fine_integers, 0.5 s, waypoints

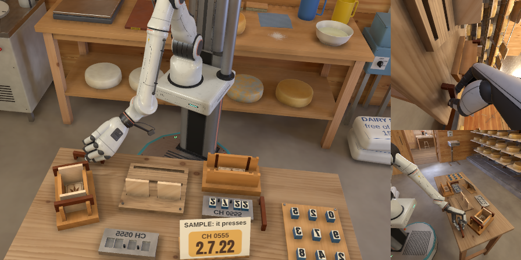R 653 -108 35, 22 -74 -64, 96 28 1, 0, tips 21 49 176, 23 77 178, 9 62 97, -14 57 87, -30 57 78. Base. Camera 1403 645 1074, -69 -30 -66, -44 90 6
65270,-10792,3521,14178,18829,-6553,0,2102,4934,17605,2304,7749,17800,918,6191,9688,-1372,5710,8685,-2958,5719,7798,0,0,0

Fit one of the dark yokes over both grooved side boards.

65256,-10770,6928,14176,18830,-6551,51,2607,8433,16174,3004,4306,16128,924,6206,9029,-1459,5873,8033,-3011,5873,7289,12,-17,1
